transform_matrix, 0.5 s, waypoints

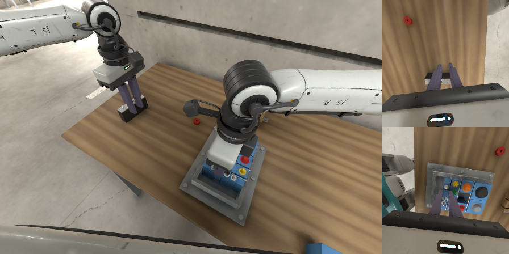R 325 -57 89, 0 -1 -100, 91 -40 0, 18. L 509 230 112, 0 0 -100, -92 40 0, 22. Base. Head 5 52. Camera 145 7 482, 62 6 -78, 10 -100 0
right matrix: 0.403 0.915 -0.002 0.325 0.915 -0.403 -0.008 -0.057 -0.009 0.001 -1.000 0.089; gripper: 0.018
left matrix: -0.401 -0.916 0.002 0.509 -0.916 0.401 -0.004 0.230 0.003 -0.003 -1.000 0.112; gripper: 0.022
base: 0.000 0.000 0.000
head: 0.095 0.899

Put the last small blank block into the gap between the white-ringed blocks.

right matrix: 0.404 0.915 -0.001 0.325 0.915 -0.404 -0.007 -0.057 -0.007 0.002 -1.000 0.080; gripper: 0.033
